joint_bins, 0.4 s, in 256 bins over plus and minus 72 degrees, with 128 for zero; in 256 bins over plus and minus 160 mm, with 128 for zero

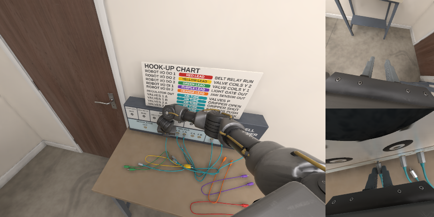R joints 60 22 -74 61 -67 -46 150, 649 -269 921, 32 -22 -92, -57 -82 0, 14. L joints -56 15 71 129 -55 -36 82, 118 644 1042, 47 50 -73, 73 -68 0, 30. Torso joints 921. Base. Head -21 40. Camera 128 -30 1627, 71 -28 -64, -36 -93 0

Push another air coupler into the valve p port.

129 127 128 124 131 130 124 0 128 128 128 128 128 128 128 69 128 128 128 128 128 128
